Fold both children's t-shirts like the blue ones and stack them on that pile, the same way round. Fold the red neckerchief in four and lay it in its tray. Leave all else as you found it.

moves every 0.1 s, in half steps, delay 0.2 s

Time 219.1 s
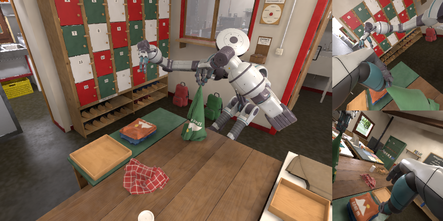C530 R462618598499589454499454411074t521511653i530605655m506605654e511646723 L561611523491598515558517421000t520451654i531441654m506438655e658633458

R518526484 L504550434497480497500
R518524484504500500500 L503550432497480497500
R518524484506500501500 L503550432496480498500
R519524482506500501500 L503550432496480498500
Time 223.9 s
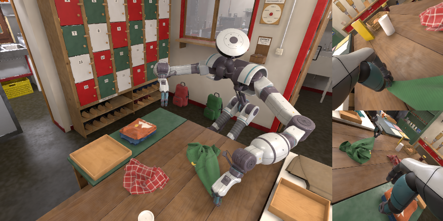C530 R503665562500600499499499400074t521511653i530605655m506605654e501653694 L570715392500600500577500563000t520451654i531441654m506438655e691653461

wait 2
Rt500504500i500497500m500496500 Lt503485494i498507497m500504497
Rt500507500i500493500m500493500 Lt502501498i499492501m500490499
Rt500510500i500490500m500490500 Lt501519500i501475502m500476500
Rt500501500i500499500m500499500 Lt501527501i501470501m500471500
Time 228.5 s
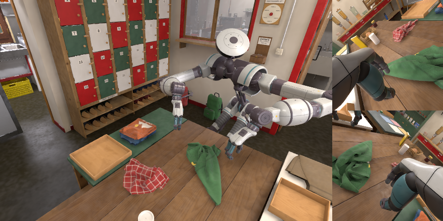C530 R527684509501600501487501401050t521523653i530593655m506593654e502663642 L602685446500600499586501551050t522477653i530407655m505407655e738619477

R508518462500504500500 L522500564503508499500
R507518468500504500500 L520502559501508498500
R505514474497504501500 L513500545500508500500
R503510484 L509500530
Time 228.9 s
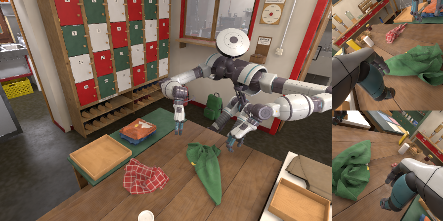C530 R529688501500600501484501401050t521523653i530593655m506593654e505664635 L607685460499600500589501545050t522477653i530407655m505407655e744615483

R501506492500502500500 L505500518503502499500
R500502496
hold
hold
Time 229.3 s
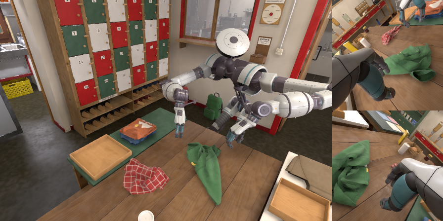C530 R529691497500600500482500402050t521523653i530593655m506593654e506665631 L610685468500600500591500542050t522477653i530407655m505407655e747612485

hold
R512500498t500501500i500499500m500501501
R527500498500498500500t500506499i500496499m500499500
R550502495500494500500t500502500i500498500m500499500e504500486
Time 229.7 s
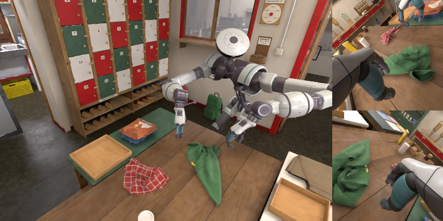C530 R529691497500600501482501402050t521523653i530593655m506593654e506665631 L610685468500600500591500541050t522477653i530407655m505407655e747612485

R570504493500492500500t500503500i500497500e507502479
R585506489500492500500t501508498i500494499m500496499e512508472
R590510489500492500500t500501500i500499500m500499500e518514469
R583516490500490500500t500498500i500502500m500499500e516516472
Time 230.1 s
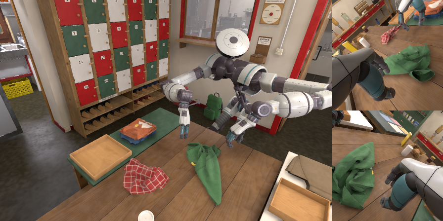C530 R537691496500600500485500401045t521526653i530590654m506592654e507666628 L609686468500600500591500541050t522477653i530407655m505407655e747612485

R573518492498490499500e515514476
R559520495498490499500e514516482
R547522496500490500500
R532526496500490500500
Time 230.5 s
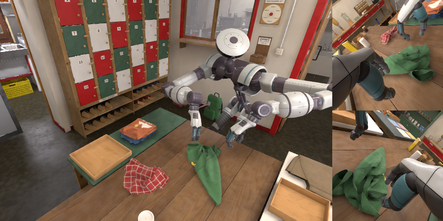C530 R555694494500600500491500400042t522528653i530589654m506591654e511669622 L610686468500600500591500541050t522477653i530407655m505407655e747612485

R517530496500492500500
R507536499
R502544501
R499548502
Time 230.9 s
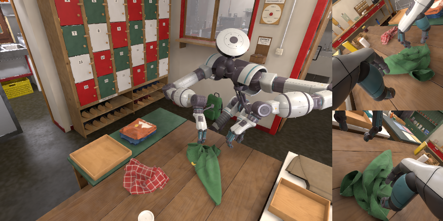C530 R564699493499600500499500400044t522526653i530590654m506591654e513672620 L610685468500600500591500541050t522477653i530407655m505407655e747612485

R499546502
R500534500
R498524499
hold
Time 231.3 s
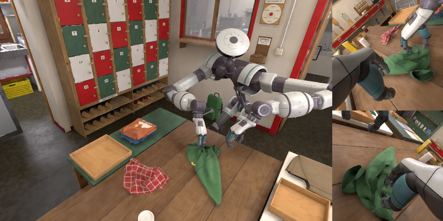C530 R564709494500600500499500400044t522526653i530590654m506591654e515677622 L610685468500600500591500541050t522477653i530407655m505407655e747612485

hold
hold
Rt500503500i500497500m500497500
Rt500504500i500496500m500496500
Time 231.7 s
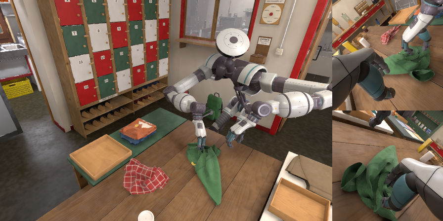C530 R564712493500600500499500400044t522526653i530590654m506591654e515679623 L610685468500600500591500541050t522477653i530407655m505407655e747612485

Ri500496500m500496500
Rt500503500i500496500m500496500
Rt500503500i500496500m500496500
Ri500496500m500496500
Rt500503500i500496500m500496500
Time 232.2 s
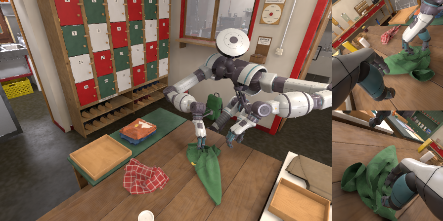C530 R564712493500600500499500400036t522530653i530586654m506586654e515679623 L610685468500600500591500541050t522477653i530407655m505407655e747612485

Rt499503500i500496500m500496500
Rt499503500i500496500m500496500
Rt500503500i500496500m500496500
Rt500503500i500495500m500496500
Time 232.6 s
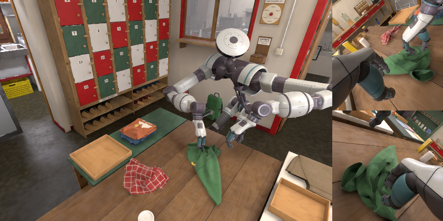C530 R564712493500600500499500400028t522533653i530581654m506581654e515679623 L610685468500600500591500541050t522477653i530407655m505407655e747612485

Rt500504500i500495500m500496500
Ri500495500m500496500
Rt500504500i500495500m500496500
Rt500504500i500495500m500496500
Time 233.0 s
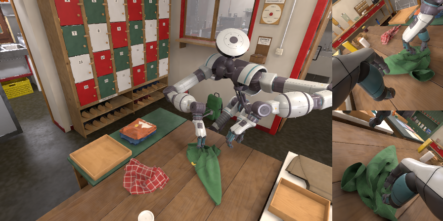C530 R564712493500600500499500400019t521537653i530576655m506576654e515679623 L610685468500600500591500541050t522477653i530407655m505407655e747612485

Rt500504500i500495500m500496500
Rt500504500i500495500m500496500
Rt500504500i500494500m500496500
Rt500504500i500494500m500495500
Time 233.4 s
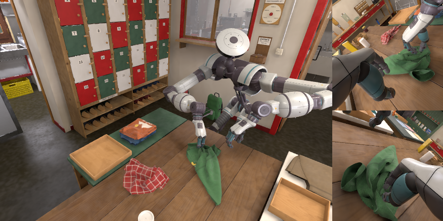C530 R564712493500600500499500400010t522541653i530571655m506572654e515679623 L610685468500600500591500541050t522477653i530407655m505407655e747612485

Rt500504500i500494499m500495500
Rt500504500i500495499m500495500
Rt500504500m500495500
Rt500505500m500496500
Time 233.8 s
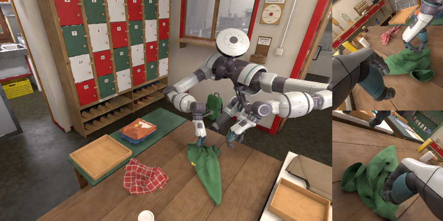C530 R564712493500600500499500400000t522546653i530564655m506566654e515679623 L610685468500600500591500541050t522477653i530407655m505407655e747612485

Rt500505500
Rt500506500
Rt500508499
Rt500506498i500495498m500499499
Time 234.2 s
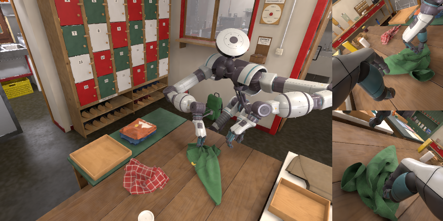C530 R564712493500600500499500400000t521548654i530563655m506561654e515679623 L610685468500600500591500541050t522477653i530407655m505407655e747612485

Rt501512496i499491497m500496499
Rt502518493i499486495m500494497
Rt502520492i499485494
Rm501495497
hold
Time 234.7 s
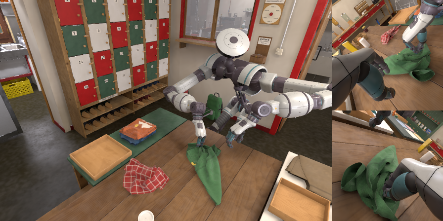C530 R564712493500600500499500400000t521551654i530563655m506559654e515679623 L610685468500600500591500541050t522477653i530407655m505407655e747612485

hold
Rt502519493
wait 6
R500494500e496490500
R497486501500498500500
R490472502
R485462504501496498500
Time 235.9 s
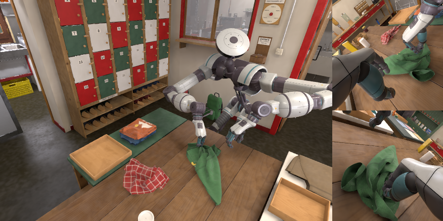C530 R564711493500600500499500400000t521551653i531562655m506559654e515678622 L610685468500600500591500541050t522477653i530407655m505407655e747612485

R478454506
R473454508500496500500
R468460513500492500500
R463466515500490500500t500501500i499502500m499505501
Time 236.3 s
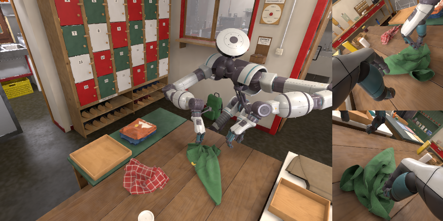C530 R561704494500600500501500400000t521551653i531562655m506559654e513674623 L610685468500600500591500541050t522477653i530407655m505407655e747612485

R455470518500492500500t500499500i499503500m499506501
R453476519501492498500e479476528
R452482521501492498500t500500499m500502500
R456486520500492500500t500503499i500498499
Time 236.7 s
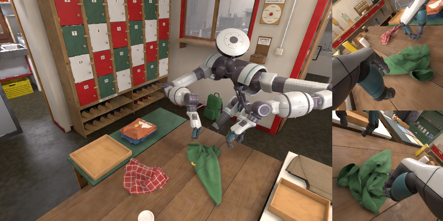C530 R554697497500600499507499400000t521551653i531564655m506561654e509669627 L610685468500600500591500541050t522477653i530407655m505407655e747612485

R468490514500494500500t501509497i500493498m500497499
R479496508t502517495i499489496m501495498
R489500504t502510497i499493497m501497498
Rt501501500i500499499m501500500
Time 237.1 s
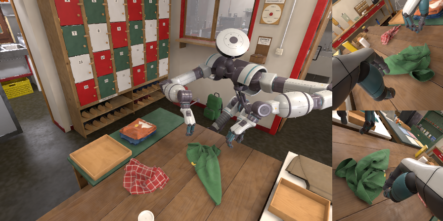C530 R544693501500600499513499401000t520551653i531565655m506564654e506666633 L609685468500600500591500541050t522477653i530407655m505407655e747612485

Rt501500500m500501500
Rm499500500
Rt500501499
R501500498t500500499i500499500m500501500 L498500504t500496500i500503500m500503500
R503500493500502500500t500489501i500509501m500510501 L495502511500504500500m500502500
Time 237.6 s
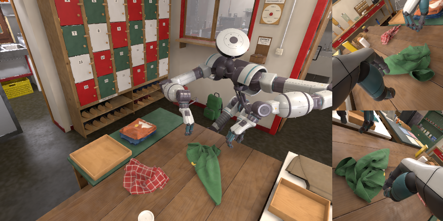C530 R543693502500600500513500401000t520552653i531566655m506564654e506666634 L610685468500600500591500541050t522477653i530407655m505407655e747612485

R504500486500504500500t500475501i501522501m500521501 L490506524500508500500t500499500i500501500m500501500
R506502476500508500500t501471501i499523501m500526501 L480512541500512500500t500498500i500502500m500501500
R508506466500510500500i499520499m500517499 L474518556500516500500t500499500m500502500
R510510461500514500500i499511499m500512499 L469524567500520500500
